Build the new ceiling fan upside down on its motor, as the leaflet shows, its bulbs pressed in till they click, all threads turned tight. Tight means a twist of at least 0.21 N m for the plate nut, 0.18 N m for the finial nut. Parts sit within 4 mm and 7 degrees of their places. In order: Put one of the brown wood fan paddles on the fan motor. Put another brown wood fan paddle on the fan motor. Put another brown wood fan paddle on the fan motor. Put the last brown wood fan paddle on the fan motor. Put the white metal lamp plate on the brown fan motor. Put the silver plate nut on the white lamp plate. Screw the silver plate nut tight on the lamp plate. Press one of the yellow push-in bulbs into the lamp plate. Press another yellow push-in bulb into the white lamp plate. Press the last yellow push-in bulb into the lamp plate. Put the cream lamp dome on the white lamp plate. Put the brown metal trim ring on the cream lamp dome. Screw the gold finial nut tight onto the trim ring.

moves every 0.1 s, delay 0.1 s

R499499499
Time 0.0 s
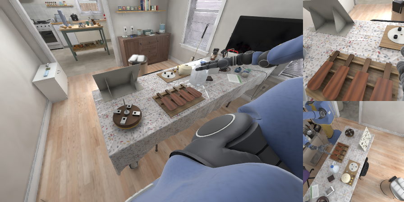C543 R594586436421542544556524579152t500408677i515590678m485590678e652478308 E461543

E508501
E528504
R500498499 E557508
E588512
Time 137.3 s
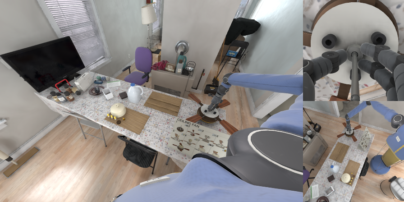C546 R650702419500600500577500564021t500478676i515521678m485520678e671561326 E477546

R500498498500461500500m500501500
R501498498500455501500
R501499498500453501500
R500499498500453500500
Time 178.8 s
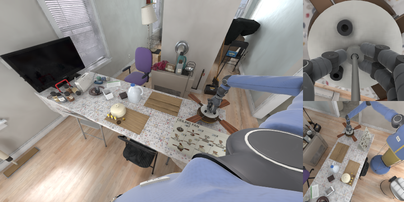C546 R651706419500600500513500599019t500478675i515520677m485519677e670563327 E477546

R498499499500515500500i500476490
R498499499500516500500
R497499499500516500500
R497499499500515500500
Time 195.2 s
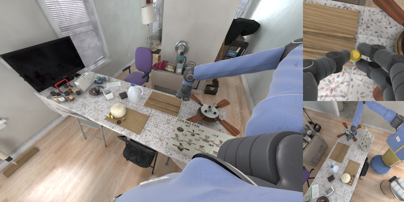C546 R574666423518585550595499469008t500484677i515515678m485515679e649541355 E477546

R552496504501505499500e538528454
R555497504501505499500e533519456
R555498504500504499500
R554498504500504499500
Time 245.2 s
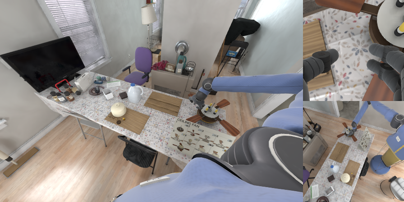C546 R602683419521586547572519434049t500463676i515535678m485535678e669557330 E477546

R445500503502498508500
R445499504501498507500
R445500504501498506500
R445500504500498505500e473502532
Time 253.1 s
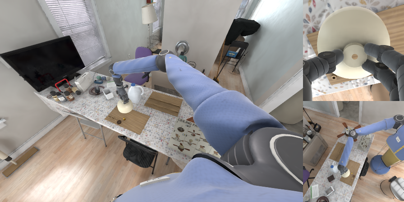C546 R431687435499600502572502431031t500473675i515526677m485525677e521565391 E477546

R552483495
R552483494
R552481494500500500500
R553482495
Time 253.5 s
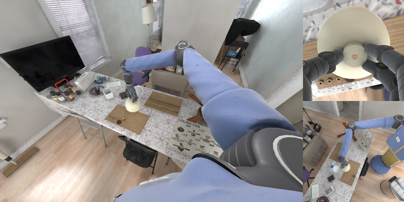C546 R454680433499600503572503431031t500473675i515526677m485525677e547559394 E477546

R553483495
R552482494t500526490i500478492
R553482494500500500500
R552483495e549487491
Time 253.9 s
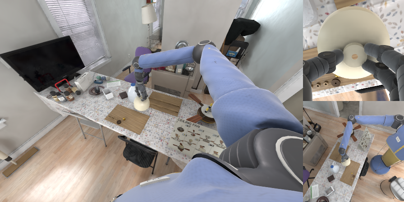C546 R477673432498600503572504431031t500473675i515526677m485525677e571554393 E477546

R552483495500500499500
R552481495501500499500
R552483494
R552482495500500500500
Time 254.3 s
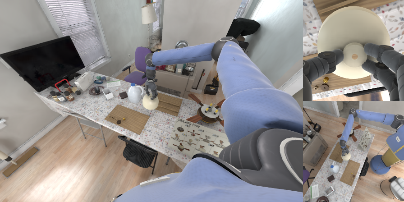C546 R500666430498600505572505431031t500473676i515526677m485525677e594549388 E477546

R552483494500500500500
R552482494e546492478
R552482495e543492477
R552482495500500500500e542494475
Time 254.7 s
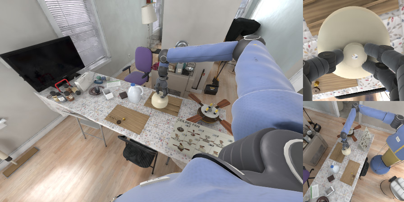C546 R523659428498600506572506431031t500473676i515526677m485525677e615545379 E477546

R551482494501500500500
R552482494
R552484494
R553486495
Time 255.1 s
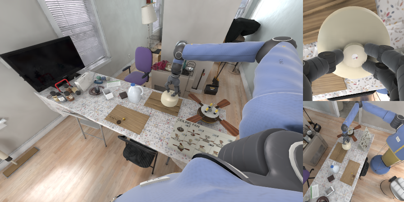C546 R546652426497600507572507431031t500473676i515526677m485525677e635543367 E477546

R553487495501500499500e536500468
R553488494
R553490494501500500500
R554493494
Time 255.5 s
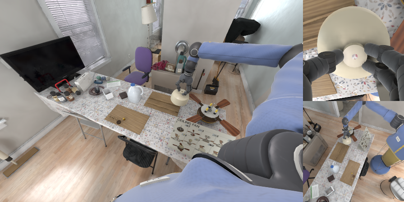C546 R570648425497600508572507431031t500473676i515526677m485525677e651544352 E477546

R555495494
R555496494
R554497494501501500500
R553498494
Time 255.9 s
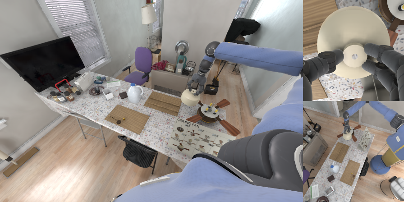C546 R594647423497600508572508431031t500473676i515526677m485525677e664548337 E477546

R554498494501500499500
R554498494501500499500
R554497494
R554497494501500500500
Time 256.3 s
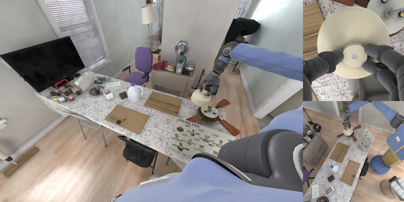C546 R618647421496599509572509431031t500473676i515526677m485525677e673552322 E477546

R554498494
R553498494
R549500494501500499500
R538510496500500499500
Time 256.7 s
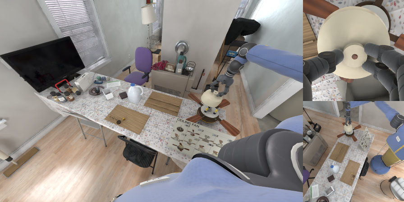C546 R642647419496599510572510431031t500473676i515526677m485525677e679554310 E477546

R524521497498500498500
R510529499496500498500
R501533500496500498500
R499534499496500498500
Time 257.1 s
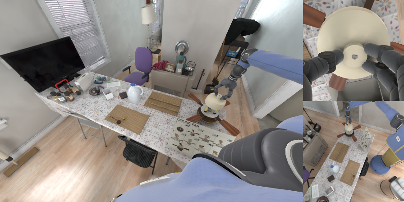C546 R651658419497600506572506431031t500473676i515526677m485525677e679554310 E477546

R498530498496500498500
R499522497
R499513498499500499500
R500505498
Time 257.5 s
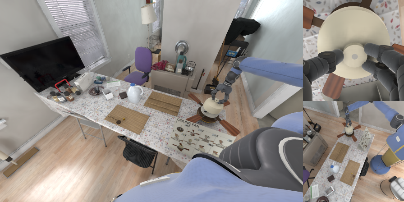C546 R651671419499600500572501431031t500473676i515526677m485525677e676554316 E477546

hold
hold
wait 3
R498497499
hold
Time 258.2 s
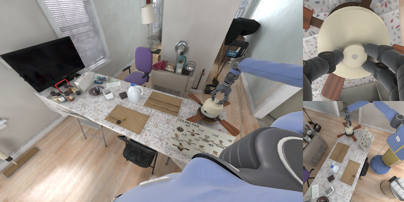C546 R651672419500600500572500431031t500473676i515526677m485525677e676554317 E477546

hold
hold
R498499499499500499500
R497499500498500498500
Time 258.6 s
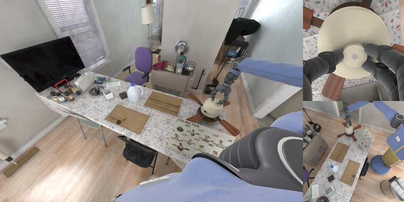C546 R651672419500600500572500431031t500473676i515526677m485525677e676554318 E477546

R497500501498500498500
R497500501499500498500
hold
hold
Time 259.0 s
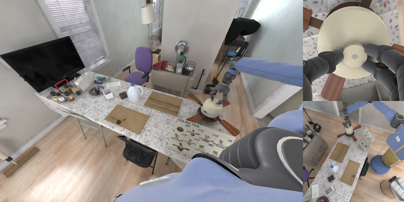C546 R650673420503600498572496431031t500473676i515526677m485525677e674554321 E477546

hold
R499497498
hold
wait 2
Rt500525490i500477491
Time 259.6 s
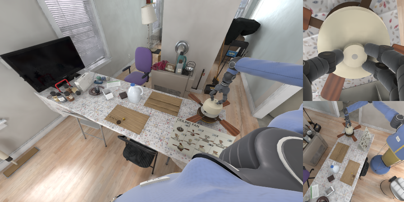C546 R650673420503600498572496431031t500473676i515526677m485525677e674554321 E477546

hold
hold
R499498498
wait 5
R500498498499500501500
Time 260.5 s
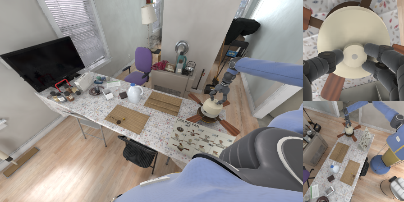C546 R650673420503600498572496431031t500473676i515526677m485525677e674554321 E477546

hold
R499498499500500500500
R499497499
hold
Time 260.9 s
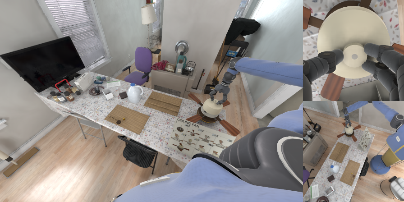C546 R650673419502600497572496431031t500473676i515526677m485525677e674554321 E477546

hold
hold
R500500499
R500503499
R499507498
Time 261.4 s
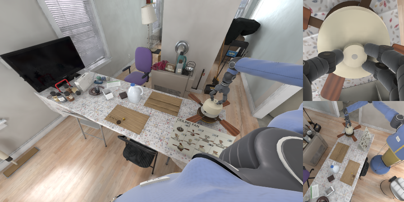C546 R650673420502600497572496431031t500473676i515526677m485525677e674554322 E477546

R499510498
R499513498
R499514499
R500511499
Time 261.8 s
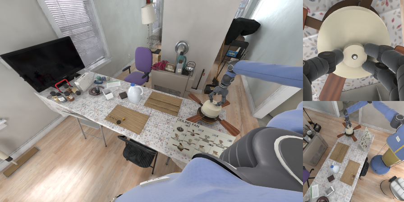C546 R650679419502600497572496431031t500473676i515526677m485525677e673555323 E477546

R500507498
R499502498
R499499499501500500500
hold
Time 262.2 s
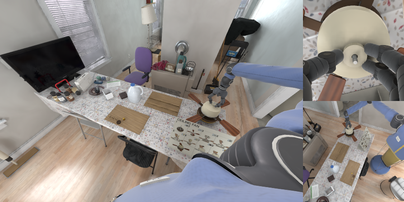C546 R650683419502600497572496431031t500473676i515526677m485525677e672556324 E477546

hold
Rt500519494i500483494m500485496
Rt500506498i500494498m500495498
Rt500499500i500501500m500501500
Rt500498500i500502500m500502500
Rt500497500i500503500m500503500
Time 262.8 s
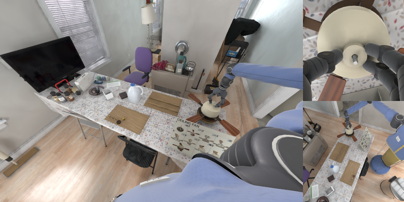C546 R650683420502600498572497431034t500471676i515528677m485527678e673556324 E477546

Rt500496500i500503500m500504500
Rt500494500i500505500m500506500
Rt500496500
hold
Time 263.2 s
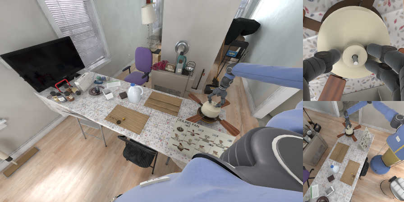C546 R650683420502600498572497431044t500466676i515532678m485532678e672556324 E477546

hold
hold
R499495498t500499500
R499491498t500499501
R499485499
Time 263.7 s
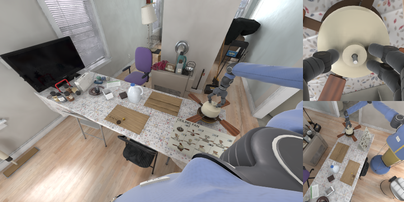C546 R650682419502600498572497431048t500464676i515534678m485534678e673556323 E477546

R500481499
R500483498
R499488498
hold
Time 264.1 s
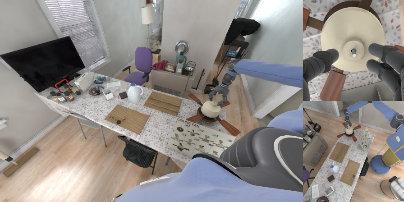C546 R650675420502600498572497431048t500464677i515534678m485534678e674555322 E477546

hold
hold
R499498499t500497501i500503501m500503501
Rt500484504i500517504m500516504
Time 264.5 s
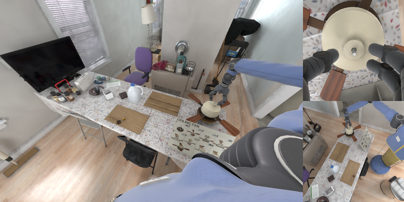C546 R650675420502600498572497431048t500464677i515534678m485534678e674555322 E477546

Rt500469505i500533505m500533505
Rt500456500i500547500m500547500
Rt500463497i500535497m500535497
Rt500478496i500523495m500523495
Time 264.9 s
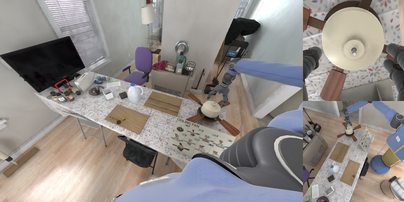C546 R650675420502600498572497431128t500425681i515575682m485575682e674555322 E477546

Rt500488496
hold
Rt500497499
R499495498t500508500i500492500m500492500
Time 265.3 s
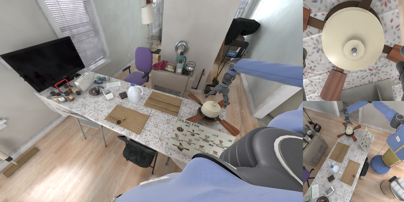C546 R650675420502600498572497431152t500408677i515589678m485590678e674555322 E477546

R498490498t500513500i500488500m500489500
R489488497503501499500i500489500m500489500
R475491496508502498500t500509499i500489499m500490499
R463496494512503497500t500507500i500489500m500490500
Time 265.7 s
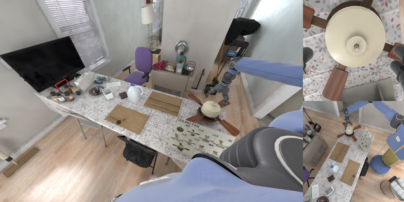C546 R647672419503600501571498430134t500420677i515577678m485577679e674554320 E477546

R452502493515503496500t500506500i500489500m500490500
R446506492517503497500t500506500i500488500m500489500
R444508492518503497500t500507500i500488500m500489500
R445508493517503498500t500508500i500488500m500489500
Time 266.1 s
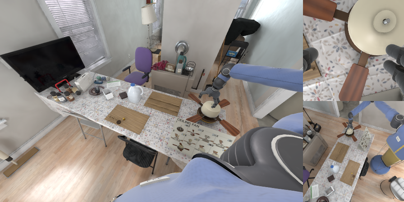C546 R626673418509597523568511428112t500429677i515562678m485564678e677554315 E477546

R445508493516503499500t500508500i500488500m500489500
R445509493513503500500t500509500i500488498m500489500
R446509493511502501500t500509500i500488492m500489496
R446509494508502503500t500509500i500488486m500488491e484504529
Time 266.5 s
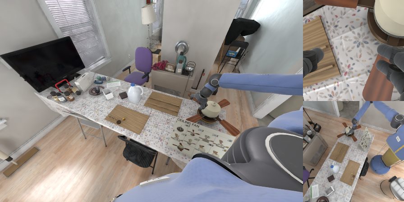C546 R602677416513589543565525428087t500439677i515547677m485550678e675556320 E477546

R446509493505502504500t500509500i500490485m500488485
R442508494504502506500t500509498i500496492m500495492
R444510494501502506500t500511491i500498495m500497492
R447510495500502507500t500512486i500500498m500497494
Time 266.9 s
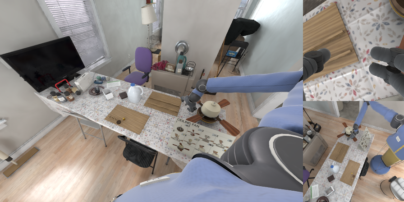C546 R579682414509587549561535428063t500451676i515535662m485537665e666558334 E477546

R447509495500502507500t500511487i500500499m500500499
R447509494499502507500t500509497i500496499m500496498e473506532
R447509494499502507500t500497504i500501500m500499499e471505532
R447508495500502506500t500499499i500501500m500499498
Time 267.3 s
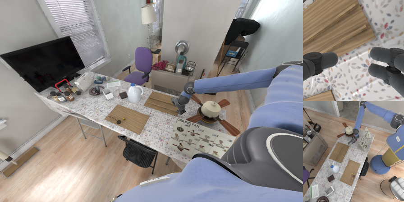C546 R556687412501587549554540426046t500465664i515533660m485534661e654562350 E477546

R447509494499501506500t500502496i500499500m500498499
R447509494499501507500t500502494i500501500m500501500
R447509494499502507500
R447509494499502507500i500501500e466511524
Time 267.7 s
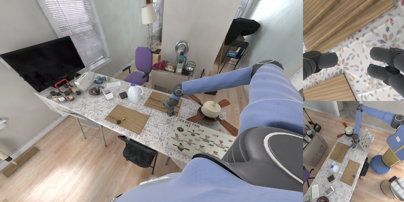C546 R533692410494588548548544424047t500465660i515534660m485533660e639566363 E477546

R447509495499502507500t500500499
R447509495499502507500t500500499
R447509494499502506500
R447508494500502506500e465515518
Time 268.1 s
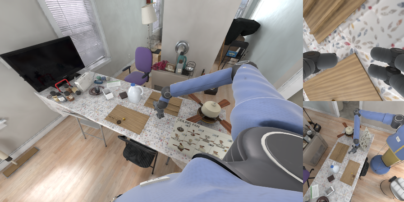C546 R509696408487588546541547422048t500464659i515535660m485534660e623572374 E477546

R447509494499501507500e466515514
R447509494499501507500e467517512
R447509495499502507500e465518511
R447510494498502506500e462517511
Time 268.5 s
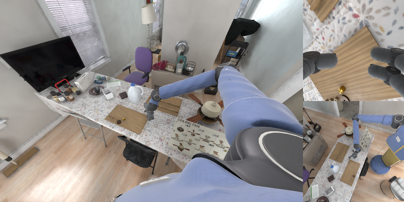C546 R486701406480587545534549420048t500464659i515535660m485534660e606579381 E477546

R447509495497502504500e459516511
R447509495495502503500e453514510
R447510495493503501500
R447510495491503499500
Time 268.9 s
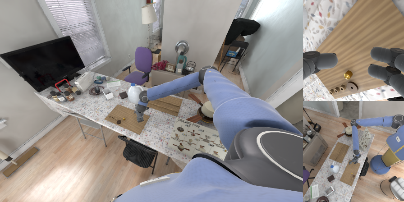C546 R463706404477589541528546416048t500464659i515535660m485534660e586586386 E477546

R446510496489503496500
R446510496487503494500
R446510496486503493500e426506502
R447510496486503492500
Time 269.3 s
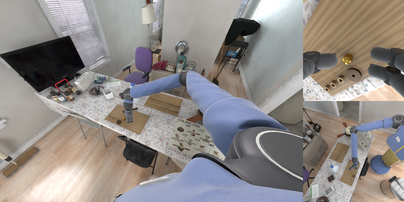C546 R440712402485596525527528408048t500464659i515535660m485534660e558591389 E477546

R448509497486504492500
R453511496487504492500e428517484
R459512496490503494500
R471513497493502495500
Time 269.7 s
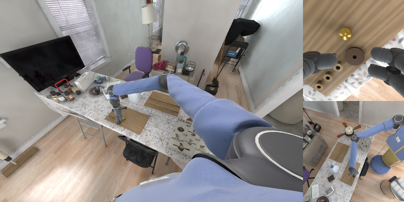C546 R419717401497600504524505403048t500464659i515535660m485534660e526595386 E477546

R486512498
R496509499
hold
R500499499
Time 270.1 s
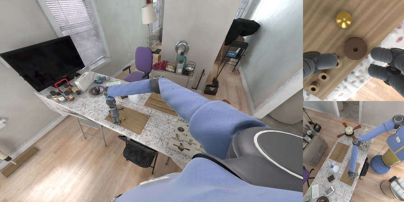C546 R414722400501600500522500403048t500464659i515535660m485534660e513599381 E477546

hold
R499499498500500500500
R499501498
R500503499
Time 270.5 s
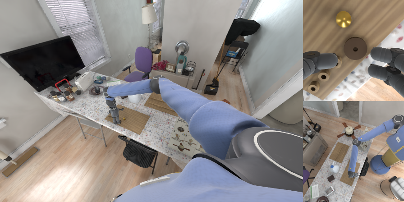C546 R413722400500600500522500403048t500464659i515535660m485534660e513599381 E477546

R501508499
R501513498
R500516498
R500515499
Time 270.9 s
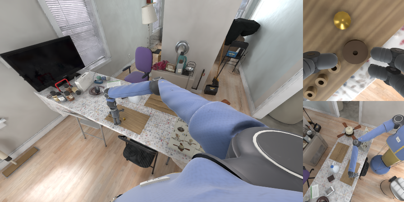C546 R414727400500600500522500403048t500464659i515535660m485534660e512601380 E477546

R500511499
R500508499
R500506498
hold
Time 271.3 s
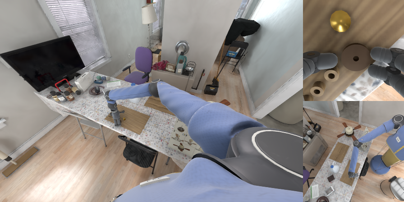C546 R414733400500600500522500403048t500464659i515535660m485534660e511604378 E477546

hold
Rt500503500i500497500m500497500
Rt500509500i500495500m500495500
Rt500509500m500495500
Rt500505500i500495500m500495500
